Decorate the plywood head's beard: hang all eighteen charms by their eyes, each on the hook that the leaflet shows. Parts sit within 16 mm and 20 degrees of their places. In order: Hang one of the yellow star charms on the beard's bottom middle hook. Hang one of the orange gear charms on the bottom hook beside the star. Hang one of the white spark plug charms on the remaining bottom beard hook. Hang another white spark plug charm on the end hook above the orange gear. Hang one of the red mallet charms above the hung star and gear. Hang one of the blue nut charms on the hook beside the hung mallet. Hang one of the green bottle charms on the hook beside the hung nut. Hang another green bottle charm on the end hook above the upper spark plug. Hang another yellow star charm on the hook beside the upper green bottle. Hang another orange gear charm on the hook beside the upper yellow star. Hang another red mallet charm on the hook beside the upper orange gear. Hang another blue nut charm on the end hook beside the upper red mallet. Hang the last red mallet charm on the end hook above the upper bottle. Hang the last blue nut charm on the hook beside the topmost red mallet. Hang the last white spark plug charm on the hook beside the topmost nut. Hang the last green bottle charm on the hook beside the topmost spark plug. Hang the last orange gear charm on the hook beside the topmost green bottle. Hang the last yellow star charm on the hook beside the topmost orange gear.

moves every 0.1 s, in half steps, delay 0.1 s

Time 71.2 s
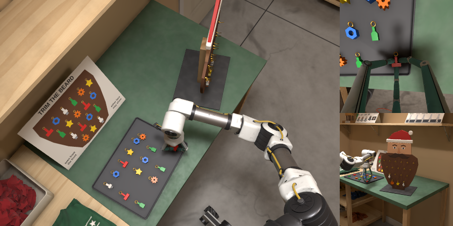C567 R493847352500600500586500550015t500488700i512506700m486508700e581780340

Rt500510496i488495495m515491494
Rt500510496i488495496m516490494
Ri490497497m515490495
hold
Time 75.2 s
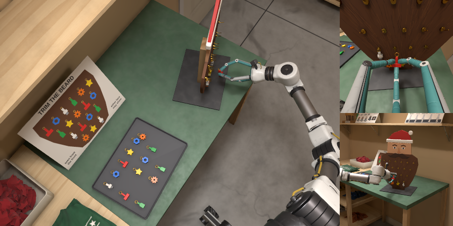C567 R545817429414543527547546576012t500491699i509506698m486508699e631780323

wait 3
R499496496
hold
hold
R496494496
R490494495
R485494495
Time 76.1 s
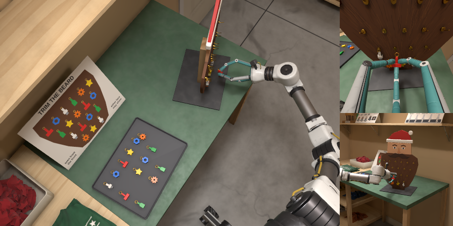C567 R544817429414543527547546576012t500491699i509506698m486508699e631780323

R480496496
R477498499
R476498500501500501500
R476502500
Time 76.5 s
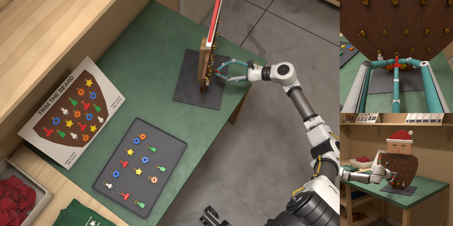C567 R541817430414543527546546576012t500491699i509506698m486508699e629781323

R479504500t499507497m517489493
R482504501
R484504501
R487502498
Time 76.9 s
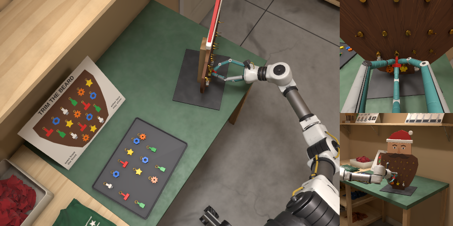C567 R538819430414543527546546576011t500491698i509506698m486509699e626782324

R490500498t499505499i494500499m513491495
Rt500502500i498500500m504497499
R497498497t500499500i501500500m499500500
Ri501501500m499501500
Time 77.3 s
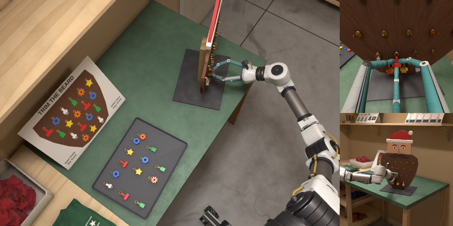C567 R537819430414543527546546576014t500490699i510506699m484510700e626782325

Rt500498500i502501500m499501500
Rt500497500i502502500m499501500
Rt500492500i505503500m496502499
Rt500491500i507504500m495502499
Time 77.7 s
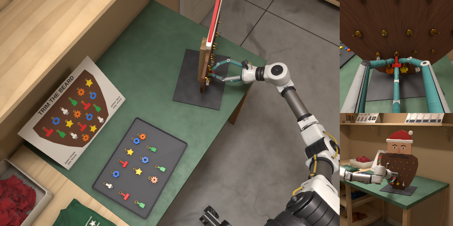C567 R537819430414543527546546576021t500485699i513508699m483511700e626782325

Rt500493501
Rt500496501i504502501m500500501
hold
Rm501499500
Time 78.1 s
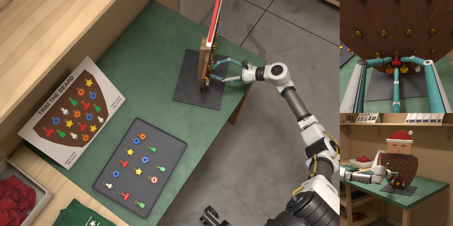C567 R537819430414543527546546576032t500478700i519512699m480512700e626782325

hold
hold
R507494493t500497500i503501500m498501500
R515490492
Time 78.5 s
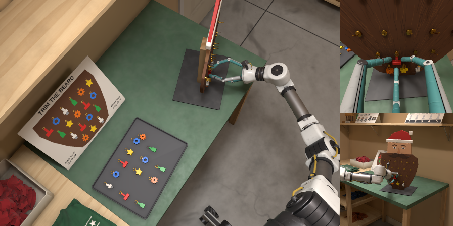C567 R537819430414543527546546576034t500477700i520512700m480512699e626782324

R525484488
R532480485
R538482473494498497500
R537484458492496494500
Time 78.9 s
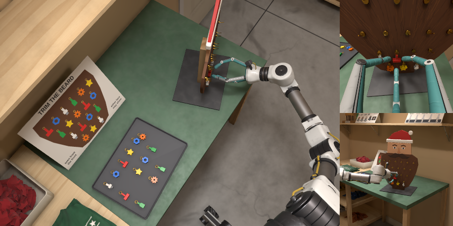C567 R542817428414543527546546576038t500475700i522513700m479512700e630780322

R534492436484494488500
R528500415477492483500e557464483
R516506393470490476500
R503512378466488471500
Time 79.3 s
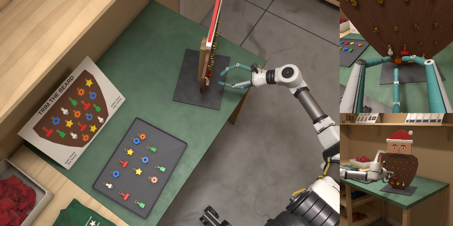C567 R547818415417554517548551572038t500475700i522513700m478512700e641774319

R484514369468486467500
R467516368470486467500
R449514373476486471500
R436514377480488472500
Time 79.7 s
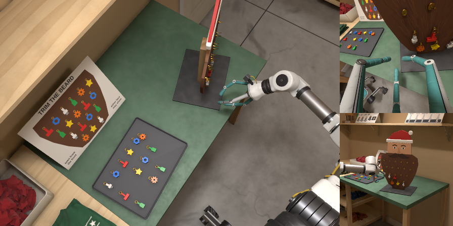C567 R542822389430571499553553566038t500475700i522513700m478512700e649762320

R429512381484488477500
R422512384488490478500
R416512387490490483500
R410512390491492484500e458526528
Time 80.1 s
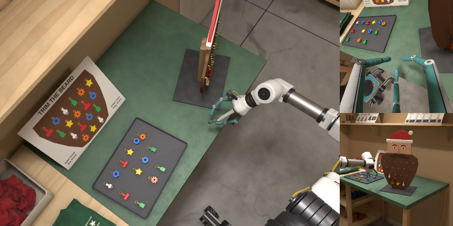C567 R529826369440579490556551565038t500475700i522513700m478512700e647758326

R403510396492494485500e442546526
R397508402492496485500
R387508411492500485500
R379508421494502484500
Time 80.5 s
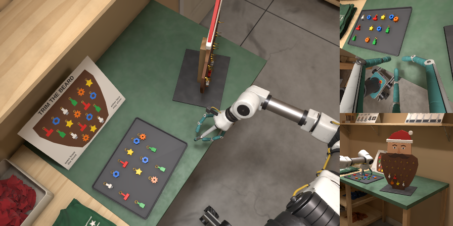C567 R515828354447583485559549564038t500475700i522513700m478512700e635767331

R371510436495506480500
R365510447496508474500
R360514459497512467500
R357518465498514459500e292540530
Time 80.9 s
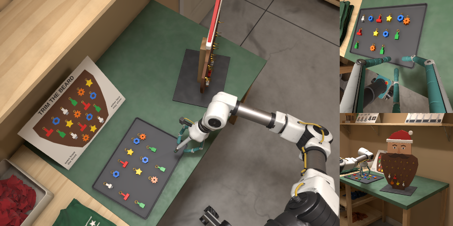C567 R493831345458590485568542560038t500475700i522513700m478512700e609778337

R357522468502516452500e275522521
R360524468507516451500
R375524470514516453500
R397524472517512460500
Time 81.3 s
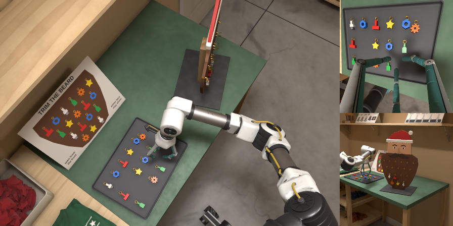C567 R468837340487599490583516553038t500475700i522513700m478512700e569780339

R425518477518510470500
R450514483517506480500
R471508492510504488500
R485504495
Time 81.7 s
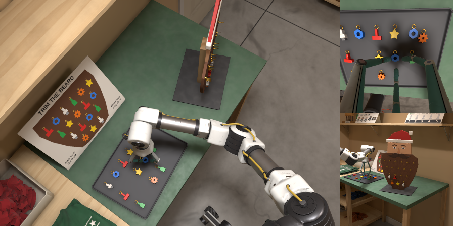C567 R460840338500600499586501550038t500475700i522513700m478512700e550776336

R493502495503500497500
hold
hold
hold
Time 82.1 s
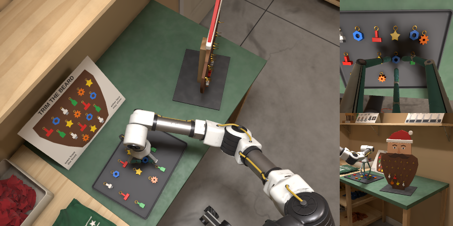C567 R460840338501600500586500551038t500475700i522513700m478512700e549776336

hold
hold
R499498499
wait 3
R500504497
R500510497501500501500
R499520496
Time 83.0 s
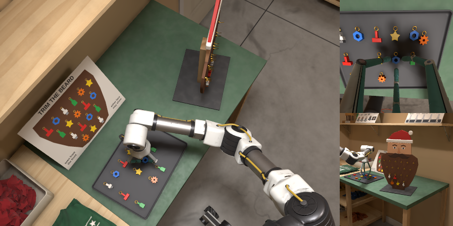C567 R460841338500600500586500551038t500475700i522513700m478512700e549776336

R499526496
R500526494500498500500
R500524497t500503500i497498500m502499500
R500518497t500505500i495497500m504497500
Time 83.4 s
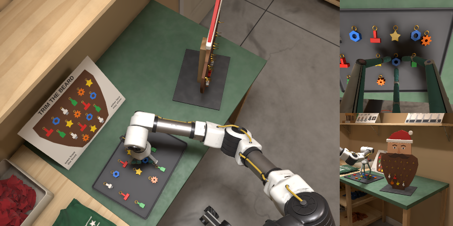C567 R459845338500600500586500551037t500475700i522513700m478512700e549777335

R500514497t500505500m504497500
Rt500505500i495497500m504498500
Rt500505500i495497500m505498500
Rt500505500m504498500
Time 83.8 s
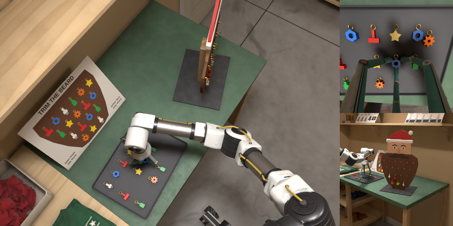C567 R459847338500600500586500551024t500482700i516509700m484509700e549778335

Rt500501499i498499499m501499499
Rt500505498i493496497m506496497
Rt500509497i488493496m512493496
Rt500512496i486492495m514492495
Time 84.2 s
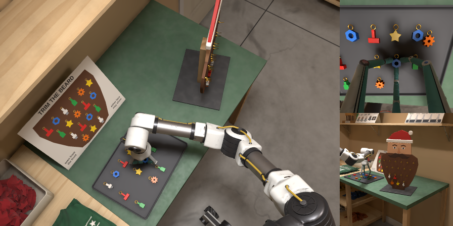C567 R459847338500600500586500551022t500483699i515509699m485509699e549778334

hold
Ri486492495
Rt500510497
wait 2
R500494497
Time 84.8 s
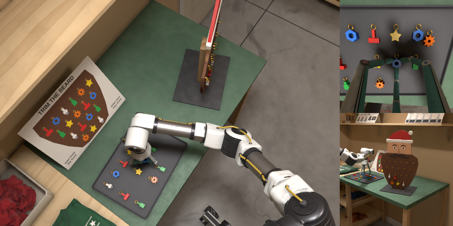C567 R459847338500600500586500551021t500484699i515509699m485509699e549778334

R500486497
R500476497e501498501
R503468497499500501500e504498504
R513462499496498504500e519500509
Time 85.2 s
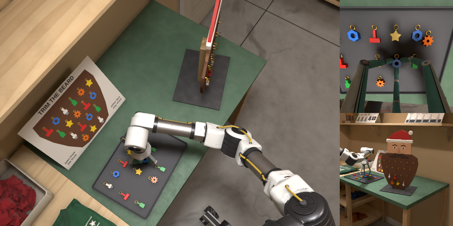C567 R460844337500600500586501551021t500484699i515509699m485509699e549778335

R524460503491496508500
R546460506486492518500
R570460509480488526500
R600464512481484536500
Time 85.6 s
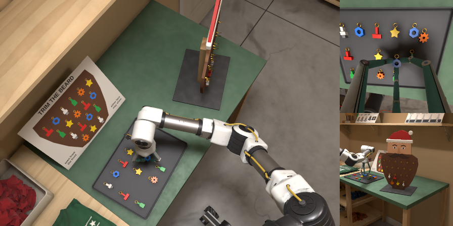C567 R466838338491599492583512554021t500484699i515509699m485509699e561779338

R621470514482482543500
R635478515487482545500e717510492
R639482517492484542500e715496478
R636486522495486537500
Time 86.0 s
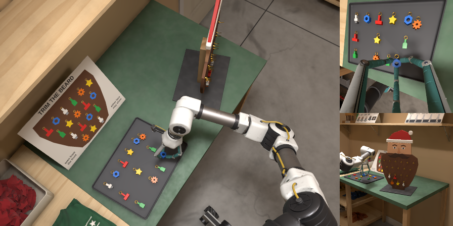C567 R486834341468593482571536561021t500484699i515509699m485509699e596781338

R633490530499490531500
R627494541499494525500
R622494554499498520500i486491495m514493495
R613494568501502516500
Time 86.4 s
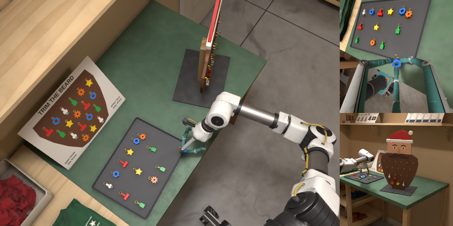C567 R508832348453586479561548563021t500484699i515509699m485509699e626773333

R607492579502504514500e593444472
R599492588504506513500
R593490594505506512500
R587488599505506512500
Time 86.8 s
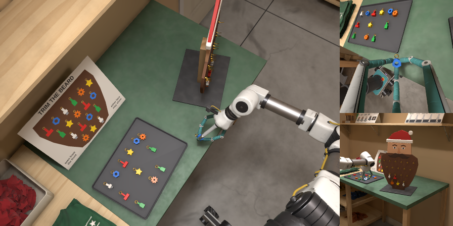C567 R525831363446582482558552562021t500484699i515509699m485509699e640763329

R582486602506508513500
R577484606508508515500
R576482607509510516500
R570480609512510519500
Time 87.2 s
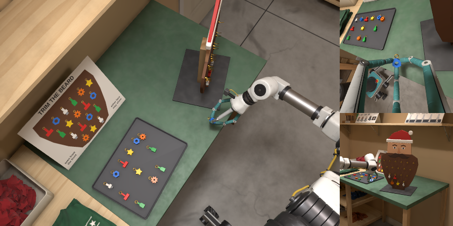C567 R538828382438578488557555562021t500484699i515509699m485509699e645760327

R564480612516510521500
R554478613519512524500
R546476615523512525500
R536476616526514528500
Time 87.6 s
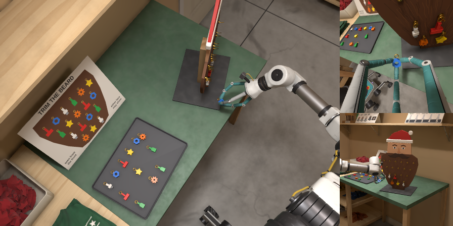C567 R548824406426567501552556564021t500484699i515509699m485509699e644764325

R526476617530514527500
R513474618533516527500
R502474618534516526500
R495476607533518521500
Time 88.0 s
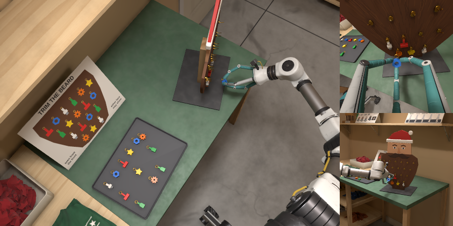C567 R550819428417552519549552570021t500484699i515509699m485509699e635772327

R491480592530516518500
R491484568523514514500
R492488545517510509500
R495490524
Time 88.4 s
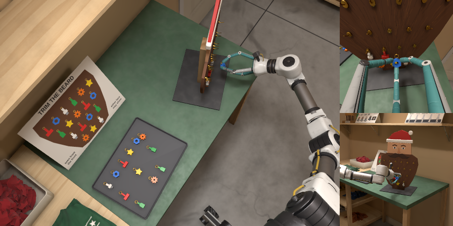C567 R548816441415542531550547573021t500484699i515509699m485509699e626777329

R498492513507504502500
hold
hold
R499496496500502500500
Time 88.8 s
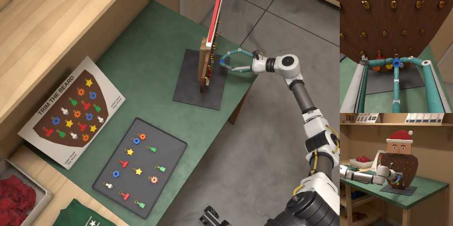C567 R548816442415541533550546573021t500484699i515509699m485509699e625778330

hold
hold
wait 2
Rt500509497i485491494m513492495
hold
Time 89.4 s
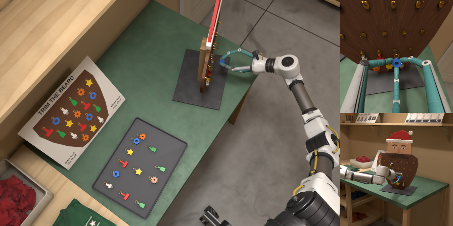C567 R548816442415541533551546573021t500484699i515509699m485509699e625778329

R500494494
hold
hold
hold
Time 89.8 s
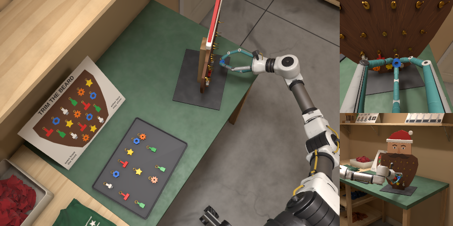C567 R548816442415541533551546573021t500484699i515509699m485509699e625778329

R497496497
R493496498
R486498499
R479498500
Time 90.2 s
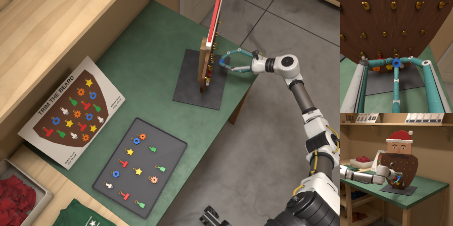C567 R547816442415541533551546573021t500484699i515509699m485509699e625778329

R477500502
R477500502
R479502500
R479504500
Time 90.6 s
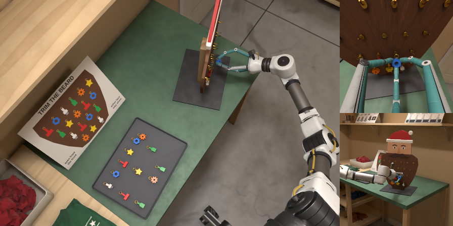C567 R543817443415542533551546573021t500484699i515509699m485509699e622778331

R482502501
R483502499
R487502498
R492500497t500507498i489493496m511494496
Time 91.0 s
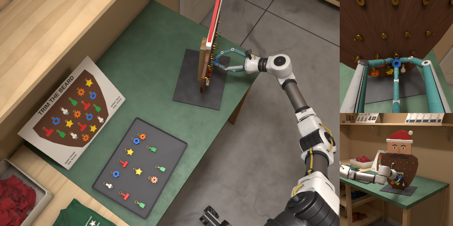C567 R540818444415541533551546573021t500484699i515509699m485509699e620779331

R494498497t500502500i496498499m504498499
R497498497t500499500i501500500m499500500
Rt500499500i501501500m499501500
Rt500498500i501501500m498501500
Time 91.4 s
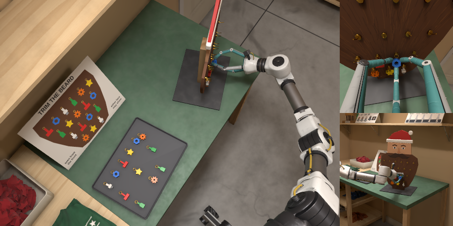C567 R540818444415542533551546573025t500482699i516510699m483510699e619779332

Rt500498500i502501500m498501500
Rt500495500i504502500m496502500
Rt500495500i504502500m496502500
Rt500496500i503502500m497502500
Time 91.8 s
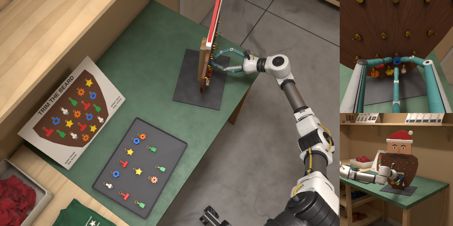C567 R540818444415541533551546573033t500477699i520512699m480511699e619779332

Rt500498500i502501500
hold
hold
R507492493t500501500i499499500m501499500
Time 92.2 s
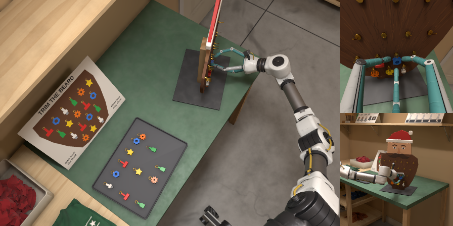C567 R540818444415541533551546573037t500475699i522513699m478512699e619779332

R513490491t500503499i496497499m504498499
R525484486t500507498i491494497m509495497
R532482482t500501500i499499500m501499500
R537482469497496497500t500498501i503502501m497502501
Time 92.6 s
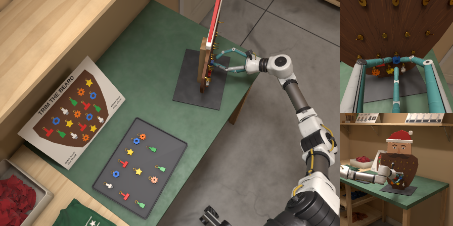C567 R543817443415542533551546573024t500480698i516508698m485509698e623778330

R536486456492494494500e536486489
R531494436482490486500m498501501e546476485
R527504416476488479500e556464487
R516512396469486472500
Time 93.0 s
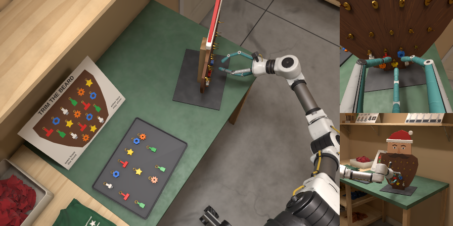C567 R550817431418552524551549570033t500477699i520511699m480512700e632775327

R507518380466486466500
R493522371466488463500
R481522369471488462500
R467520368475490463500
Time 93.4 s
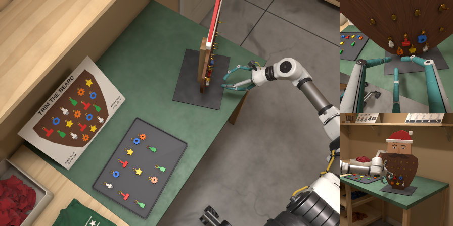C567 R550822411428569509557550565033t500477699i520511699m480511700e644763326

R457518369480492467500
R447516370484492471500
R440514371487494477500
R432512375488496481500
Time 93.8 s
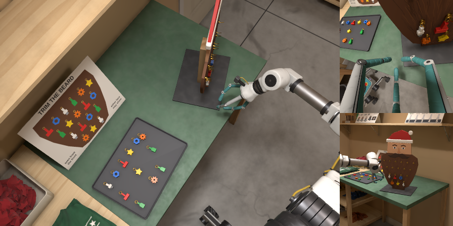C567 R542826389442582498563546563033t500477699i520511699m480511700e647754328

R429512378488498484500
R423512383488500487500
R417512388489502488500
R410510398491506490500e448560512
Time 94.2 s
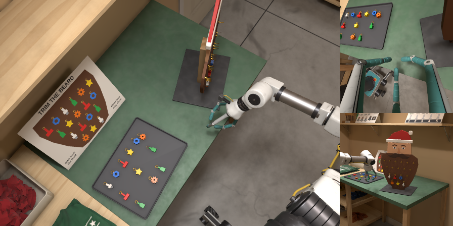C567 R530829368450586493567544560033t500477699i520511699m480511700e644755331

R405510408491510490500
R399508422489514488500
R393506435489518485500
R385504453490522483500
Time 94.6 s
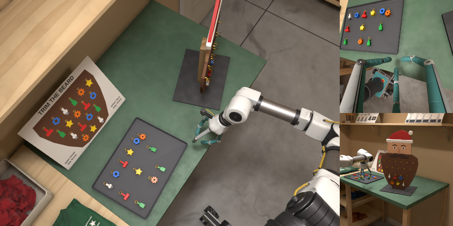C567 R514831354456589491574542552033t500477699i520511699m480511700e630768334

R377504466490526480500
R372508478490532474500
R368510485489538467500
R366514489492544461500
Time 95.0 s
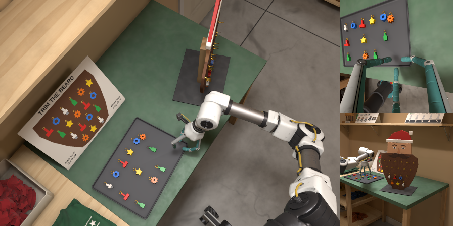C567 R493834350468594491588533535033t500477699i520511699m480511700e602779339

R369516490496546457500e290514510
R384518489502544458500e308500497
R403518488506540462500
R431516490507530472500
